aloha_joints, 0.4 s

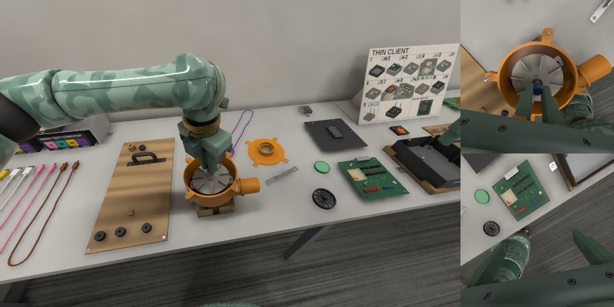R joints 134 82 -103 99 152 -141 82, 419 -491 1057, -1 0 -100, -17 -99 0, 110. L joints 103 23 -87 108 130 -113 83, 442 52 952, -1 0 -100, -62 -78 1, 15. Torso joints 257. Base. Head 0 48. Camera 180 0 1290, 67 0 -74, 0 -100 0
[1.797, 0.400, -1.525, 1.877, 2.273, -1.974, 1.455, 0.13, 2.346, 1.431, -1.798, 1.731, 2.659, -2.454, 1.436, 1.00, 0.257, 0.000, 0.000, 0.000, -0.001, 0.836]

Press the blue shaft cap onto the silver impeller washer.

[1.773, 0.403, -1.531, 1.881, 2.240, -1.962, 1.447, 0.00, 2.346, 1.431, -1.798, 1.731, 2.659, -2.454, 1.436, 1.00, 0.257, 0.000, 0.000, 0.000, -0.001, 0.836]
